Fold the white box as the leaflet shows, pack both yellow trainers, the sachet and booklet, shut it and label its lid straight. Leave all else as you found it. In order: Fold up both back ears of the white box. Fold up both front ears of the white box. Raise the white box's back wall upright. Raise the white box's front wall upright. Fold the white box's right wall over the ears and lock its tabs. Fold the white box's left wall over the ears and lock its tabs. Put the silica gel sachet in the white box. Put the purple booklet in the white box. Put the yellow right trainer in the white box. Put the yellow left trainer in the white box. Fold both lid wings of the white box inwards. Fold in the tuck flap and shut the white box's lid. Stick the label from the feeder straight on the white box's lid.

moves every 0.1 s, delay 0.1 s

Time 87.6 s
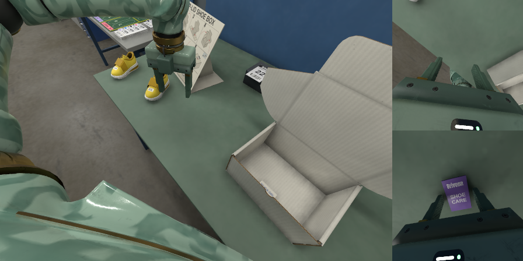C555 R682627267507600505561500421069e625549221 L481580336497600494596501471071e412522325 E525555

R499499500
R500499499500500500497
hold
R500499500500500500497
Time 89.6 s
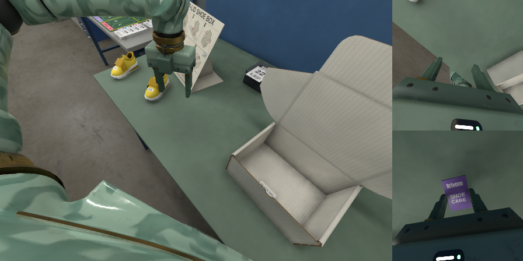C555 R682607267507600505561500421052e627538214 L481580336497600494596501471071e411522325 E525555

R499472500
hold
hold
R500500500
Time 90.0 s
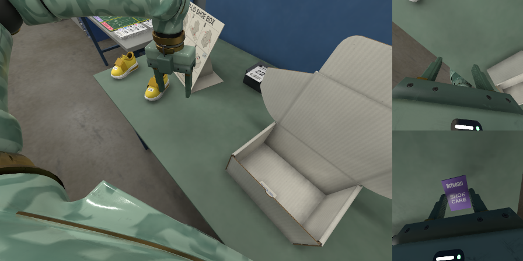C555 R681595267507600505561500421052e627534212 L481580336497600494596501471071e411522325 E525555

B500501499
B499506493
B497515482
B495527469
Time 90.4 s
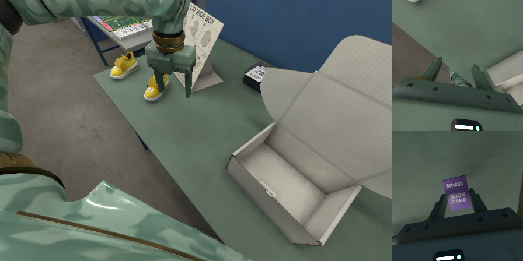C555 R681595267507600505561500421052e626534213 L480580336497600494596501471071e411522325 E525555

R498498499 B493537457
B492544448
B492549442
B492552439
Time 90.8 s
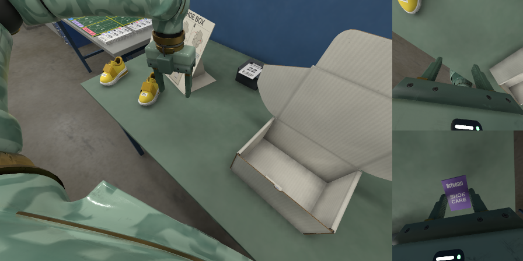C555 R681595267507600505561500421052e624534210 L481580336497600494596501471071e411522327 E525555

B491552439
B491549442
B492544448
B494537457
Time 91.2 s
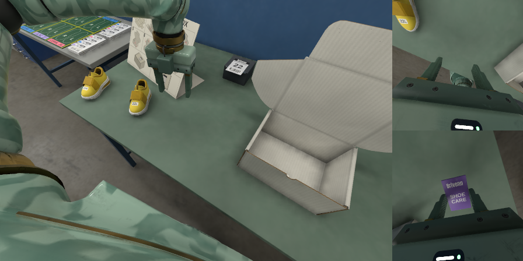C555 R681595266507600505561500421052e625534210 L481580336497600494596501471071e411522327 E525555

B495527468
B497516481
hold
hold
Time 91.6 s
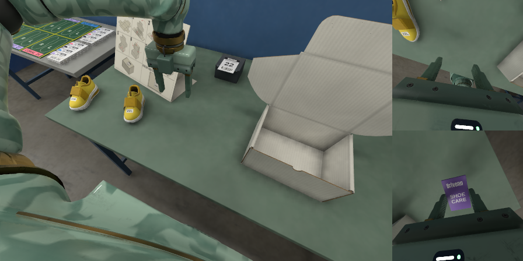C555 R682595266507600505561500421052e627534212 L481580336497600494596501471071e412522325 E525555

hold
hold
hold
hold
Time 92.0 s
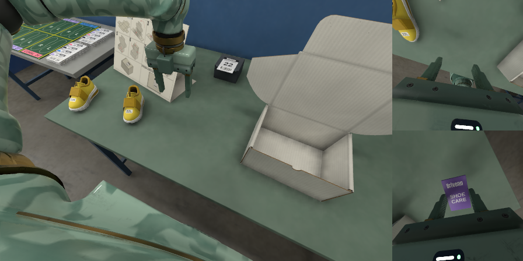C555 R681595267507600505561500421052e627534212 L481580336497600494596501471071e411522325 E525555

hold
R479497501500498500500
R457494503500496500500
R448492503500495500500
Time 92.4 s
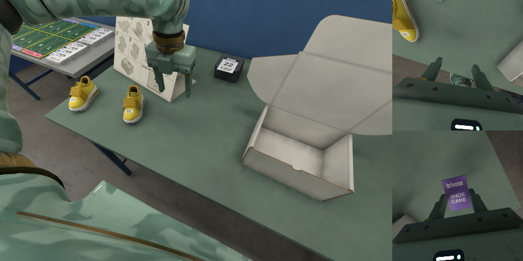C555 R678595267507600505562500422052e627533209 L481580336497600494596501471071e411522325 E525555

R447493504500495501500
R448494505500495501500
R449494504500495501500 L497500501
R449493504500495501500 L480503507
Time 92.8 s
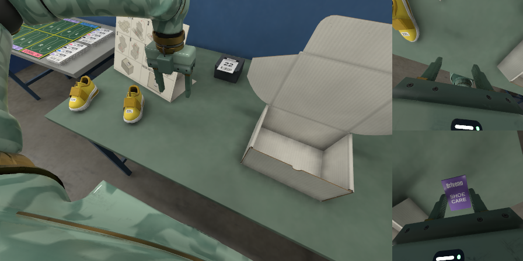C555 R656592269507600506568500426052e627532198 L481580336497600494596501471071e411522325 E525555

R449493504500495501500 L463507515501499500500
R448493505499495500500e500493501 L455509519501498499500
R449494506499495500500e500491506 L454508519501498500500
R451496510500495501500 L454508518
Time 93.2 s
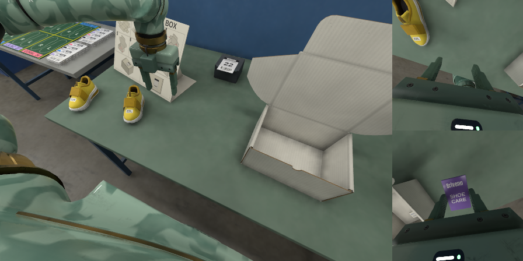C555 R634590272507600507573500432052e627531196 L468583342498600494596500472071e401526320 E525555

R454497514500495501500 L455508518501499500500
R456498521500495501500 L455508519501498500500
R458500526500495501500 L454508519501498500500
R461502530500495500500 L455509519
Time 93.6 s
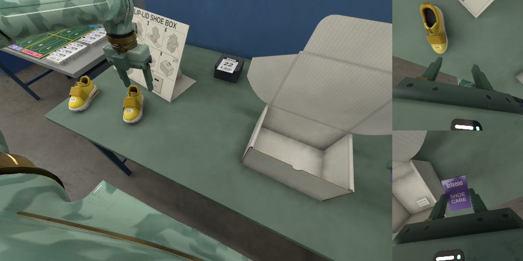C555 R616588277506600507577500437052e627527205 L450586349498600495597500474071e388531312 E525555

R463502533500495500500 L455508519501499500500
R464502535500495501500 L455508518501498500500
R464502536501495501500 L455508518502498500500
R464502536501495500500 L455508519
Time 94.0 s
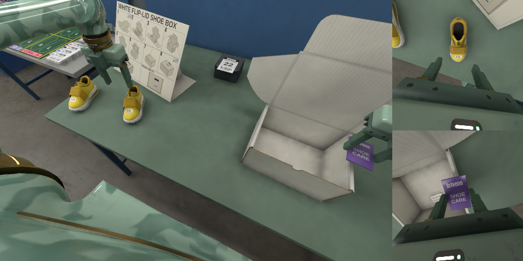C555 R599589291505600506582499443052e623524224 L430590358499600496597500476071e381535305 E525555

R465503534501495500500 L455508519501499501500
R468507531501495500500 L455509519501498500500
R474514526501496500500 L455508518502498500500
R485525516 L455508518
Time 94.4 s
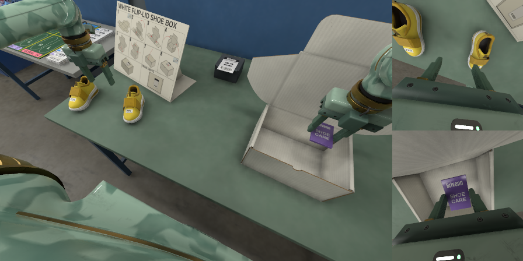C555 R582591308505600507586499450052e615524242 L408594367500600497598500478071e379536302 E525555

R495535506e495519511 L456508518501498500500
R500542501500500501500e498521506 L456507519
R500543499 L456507519501499501500
R500543499 L457508519502498501500
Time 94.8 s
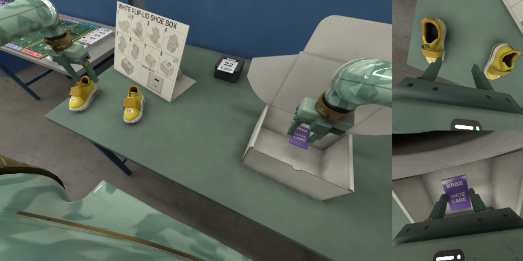C555 R578606313504600507587500451052e611531249 L388598375500600498598499481071e381537304 E525555

R501541500 L460508518e521502521
R501532499 L474505512
R500521499
R500510499 L500499501501500500500
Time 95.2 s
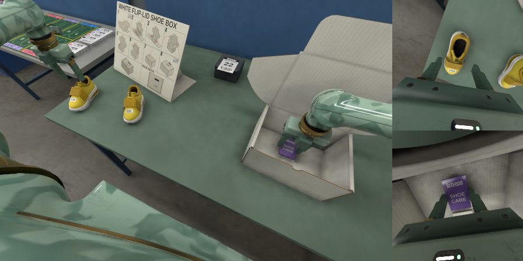C555 R578623313504600507587500451052e610541251 L372601382500600499598500482071e388538312 E525555

R500502499501500500515
hold
hold
R500499500
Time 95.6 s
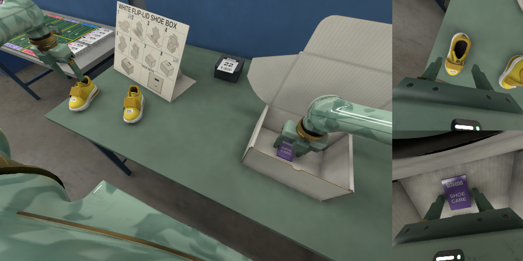C555 R578626313504600508587500451067e610543251 L372601382500600500598500482071e389539312 E525555

hold
hold
L501516500500501500500
L502532501
L502538502500502500500
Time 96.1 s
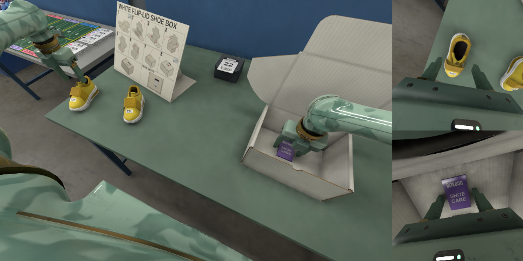C555 R578626313504600508587500451067e610543251 L372604383500600500598500482071e389540313 E525555

L501536502
L500522500
hold
hold
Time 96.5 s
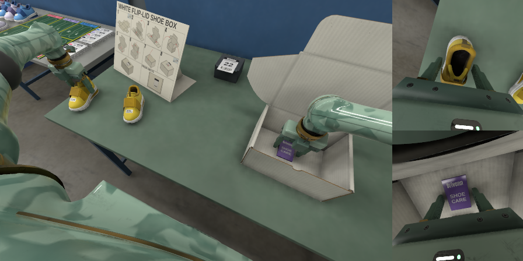C555 R578626313504600508587500451067e610543251 L372619383500600500598500480071e394547316 E525555

L500498499500501500500
L500499500
L500500500500500500494
hold
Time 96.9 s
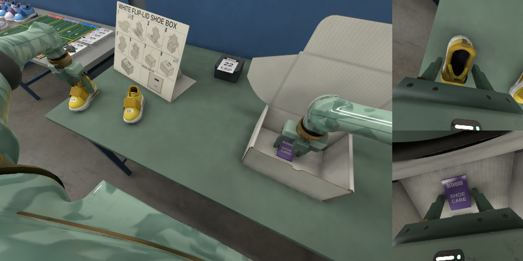C555 R578626313504600508587500451067e610543251 L372618383500600500598500479071e394547316 E525555

hold
L500499499500500500494
hold
L500499500500500500494
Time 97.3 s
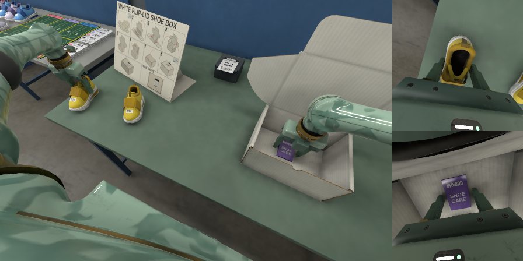C555 R578626313504600508587500451067e610543251 L372618383500600500598500480059e394547316 E525555

hold
L500499500500500500494
hold
L500499499500500500494
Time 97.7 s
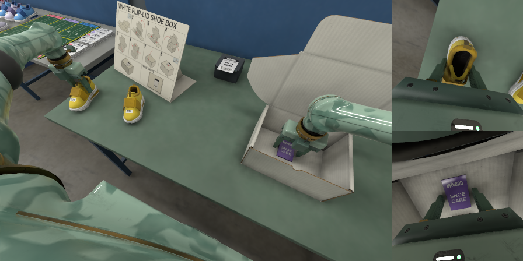C555 R578626313504600508587500451067e610543251 L372618383500600500598500480050e394547316 E525555

hold
hold
L500491500501500500494
L500475500
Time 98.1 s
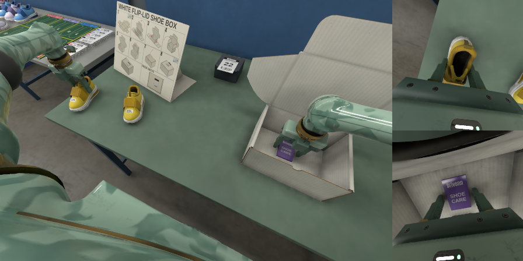C555 R578626313504600508587500451067e610543251 L372618383500600500598500480047e394547316 E525555

L500464499500500500504
L500461498
L500461499500500500504
L500461499
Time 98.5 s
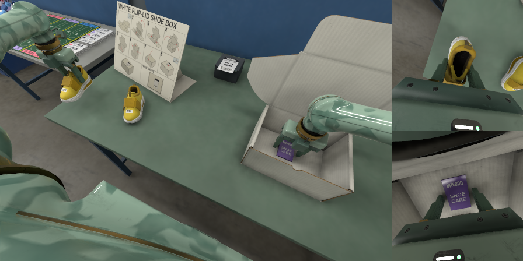C555 R578626313504600508587500451067e610543251 L372605383500600500598500480045e390541313 E525555

L500470499
L500486499e501492503
L500497500
hold
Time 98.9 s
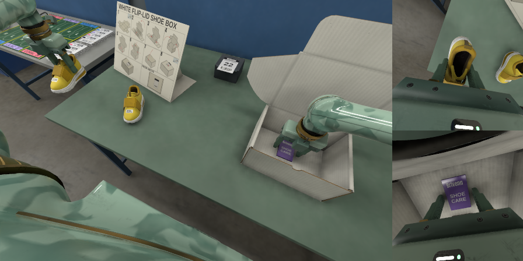C555 R578626313504600508587500451067e610543251 L372593383500600500598500480045e388536312 E525555

hold
R500479499 L520498493500501500500
R500458499 L541497486500502500500
R501449499 L549495481500502500500
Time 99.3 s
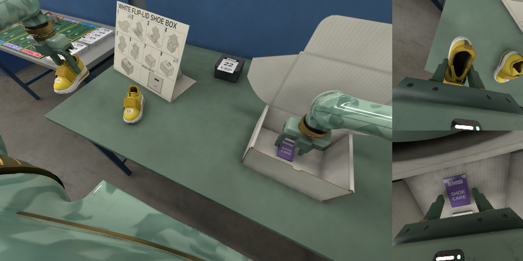C555 R578620313504600508587500451067e611541250 L378593381500600500598501479045e386536310 E525555

R501450499 L549495482499502499500
R501451500 L549496483499502499500
R501453500499499500500 L549497483499502499500
R505463495500495500500 L549496483500502499500
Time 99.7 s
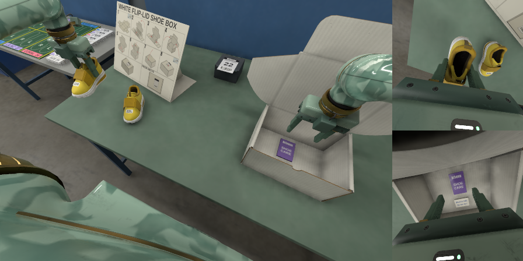C555 R578601313504600508587501451067e612529248 L397592375499600500597501476045e380536304 E525555

R509473491502491501497 L550496483500503499500
R514483488503487502500 L550496483
R516490486503485502500 L549496483499502500500e508493510
R516492485503484502500 L549496483499503500500
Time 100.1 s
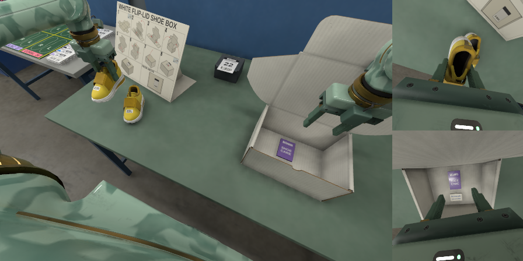C555 R583587309500599512594504466064e616524241 L421591367500600501596500473045e381535305 E525555

R517493485504484502497 L549496483
R517492485504484503500 L549497483500502499500
R517492485503483503500 L549496483500503499500
R516492485503483502500 L549496483
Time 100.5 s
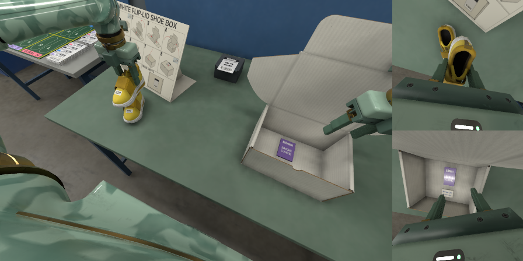C555 R589584303494598516599508487061e622527228 L439589360500600500595500470045e387532311 E525555

R516493485504484502497 L548497483499502500500
R517492485504484502500 L548497483500503499500
R517492485503484502500 L549496483500503499500
R516492485503484502500 L548496483
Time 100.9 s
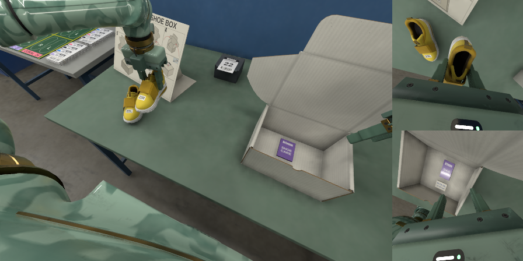C555 R597581296486597520598511516058e626530217 L463588352500600500594500465045e397529318 E525555

R516492485503483502497 L548496484500502500500e536489517
R517492485503483503500 L548496483500503500500e537488515
R517492485504484503497 L548496483
R516493485504484502500 L547496483500502499500
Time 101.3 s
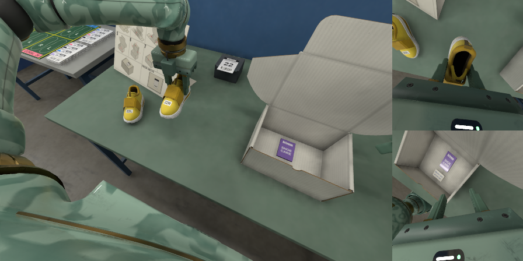C555 R605577289477595520590514541052e627532208 L484587345499600500593501462045e413525326 E525555

R516492485504483502500 L548496483500503499500
R516492485503483502500 L547497484
R516492486503485502500 L548496484500502500500
R510495492502491501500 L548496484500503499500
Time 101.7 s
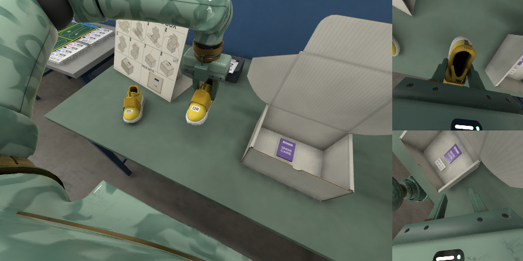C555 R612574282469593519577513563052e628533201 L506585338499600500592501460045e432522330 E525555

R503498497 L548496483
L547496483500502499500
L547496484500503500500
L548496484
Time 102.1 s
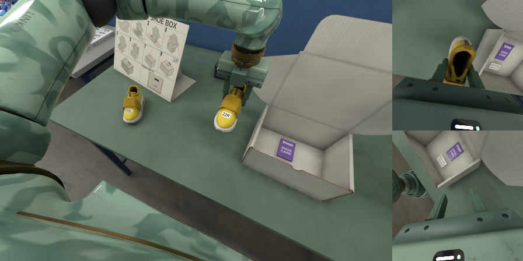C555 R614573281467593518573513567052e628534200 L524584331500600500590500457045e452520329 E525555

L548496484501502499500
L547496484501502499500
L546497484500502499500
L542502486500502499500
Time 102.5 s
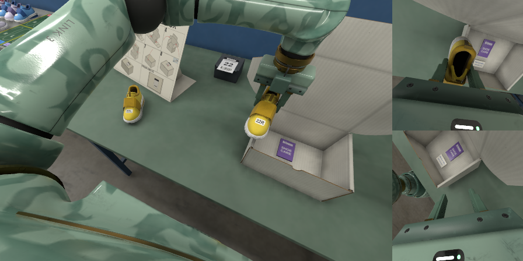C555 R613573281467593518573513567052e628533200 L548583323499600500589501454045e474520322 E525555

L535509489500502499500
L521522494
L508534498
L501541501
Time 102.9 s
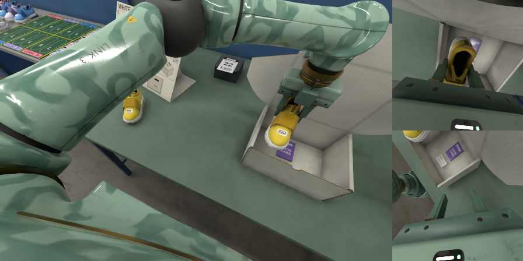C555 R613573281467593518574513567052e627533200 L561590318500600500588500452045e488526314 E525555

L499543502
L499544501
L500542500
L500532500
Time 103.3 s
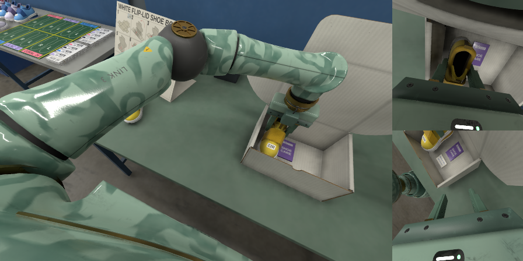C555 R613573281467593518574513567052e628533200 L561607319500600500588500452045e490538314 E525555

L499520500
L499509500
L499502500500500500516
hold
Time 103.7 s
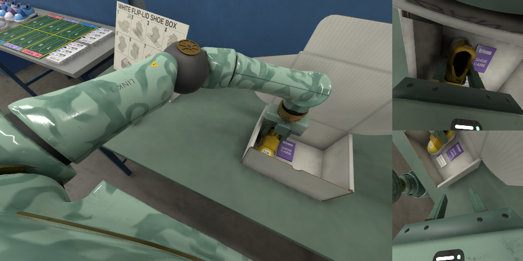C555 R613573281467593518574513567052e628533200 L561617319500600500588500452045e491544313 E525555

hold
L500499499
hold
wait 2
L499478500
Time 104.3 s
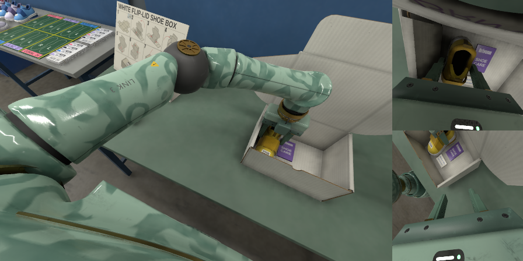C555 R613573281467593518574513567052e628534200 L561617319500600500588500452061e491544313 E525555

L499456500
L499448500
L498451499e496468501
L489461503500499500500
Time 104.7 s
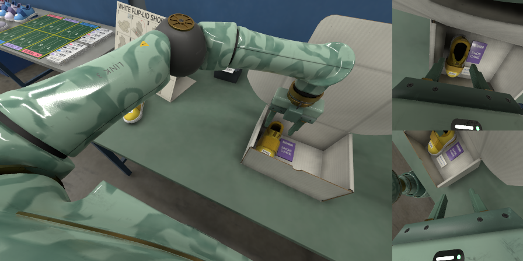C555 R614573281467593518573513567052e628534200 L561600319500600500588500452061e489536315 E525555

L478475507500498500500
L465489512500496500500
L456499516500495501500
L452503517500495501500
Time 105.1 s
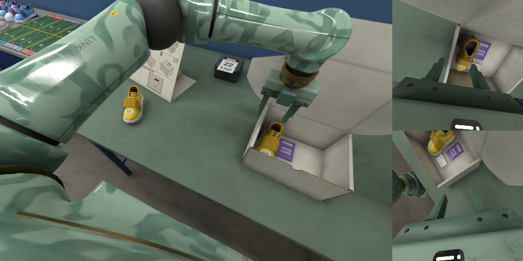C555 R614573281467593518573513567052e628534200 L552591322501600500589500455061e480526320 E525555

L451504517499495500503
L452505517499495500500
L452505516500495501500
L452505517500495501500
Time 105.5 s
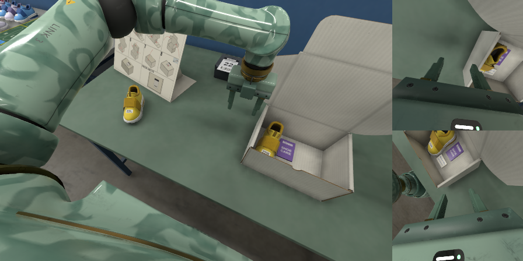C555 R614573281467593518573513567052e628534200 L531592330501600500592499461064e460525328 E525555

L452504517500495501500
L452504517500494500500
L452504517500494500503
L452505517499495501500
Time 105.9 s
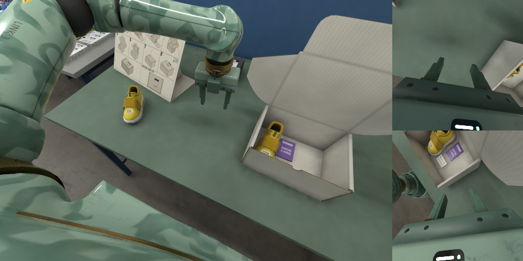C555 R614573281467593518573513567052e628534200 L511594337501600501595499469064e439525331 E525555

L452505517500495501500
L452504516500495501500
L452503516500495501500
L453504517500495500500
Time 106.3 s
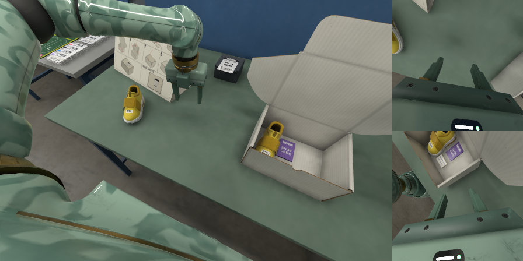C555 R614573281467593518573513567052e628534200 L487596346500600500597500478067e420527329 E525555

L453504517500495500500
L452504516500495501500
L453504516500495501503
L453504517500494500500
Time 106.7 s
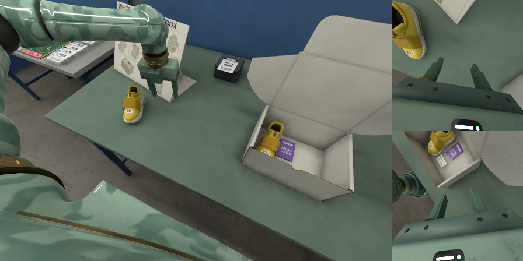C555 R614573281467593518573513567052e628534200 L466598353500600500599500485069e404530323 E525555

L453504517500494500500
L452504517500495501500
L453503516500495501500
L453503516501495500500
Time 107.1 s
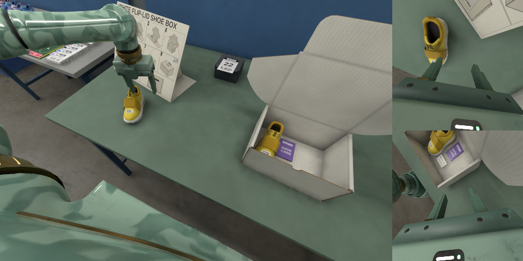C555 R614573281467593518574513567052e628534200 L448600360501600500600499492070e392533315 E525555

L456503516501495500500
L472502510
L491501503500499501500
hold
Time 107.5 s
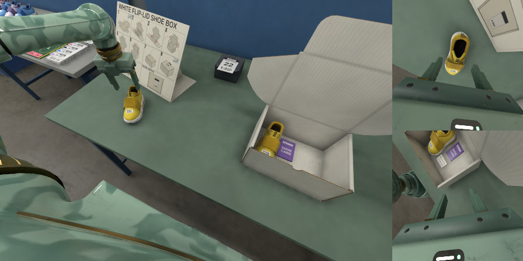C555 R614573281467593518574513567052e628534200 L431601366501600500600499499070e386536310 E525555

hold
L501516500
L501532502500501500500
L501538503e507508507
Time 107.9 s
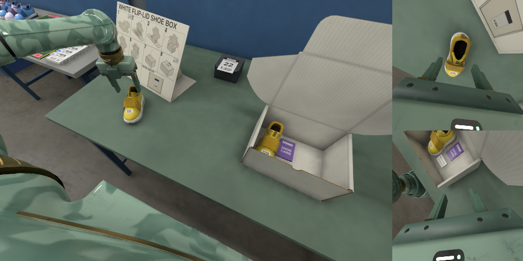C555 R614573281467593518574513567052e628534200 L431606366500600500600500499070e387536311 E525555

L501535503e508506507
L501521501
hold
hold
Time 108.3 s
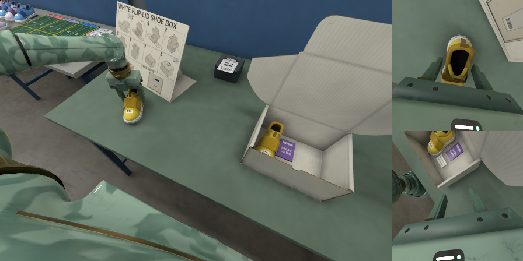C555 R614573281467593518574513567052e628534200 L431619367500600500600500498070e390539313 E525555

hold
hold
L500499500500500500494
hold
L500500500500500500494
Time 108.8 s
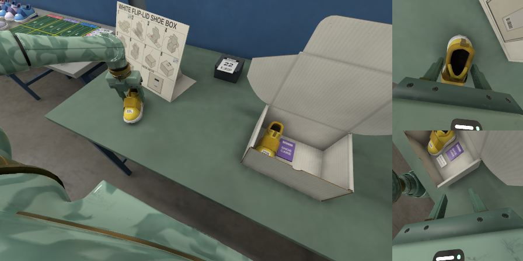C555 R614573281467593518574513567052e628534200 L431618367500600500600500498064e390539313 E525555

hold
L499499499500500500494
hold
L500499500500500500494
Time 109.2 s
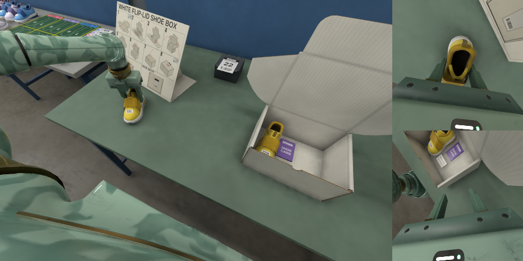C555 R614573281467593518574513567052e628534200 L431618367500600500600500498052e389539313 E525555

hold
hold
L500500499500500500494
hold
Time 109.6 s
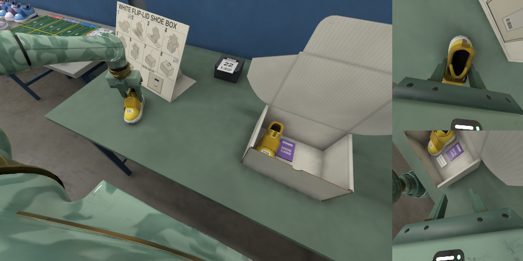C555 R614573281467593518574513567052e628534200 L431618367500600500600500498048e390539313 E525555

hold
L500491500
L500476500500500500494
L500464499
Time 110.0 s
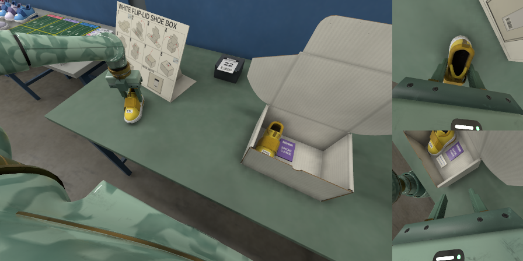C555 R614573281467593518574513567052e628534200 L431618367500600500600500498046e389539313 E525555

L499461498
L500461500500500500504
L500461500
L500470499
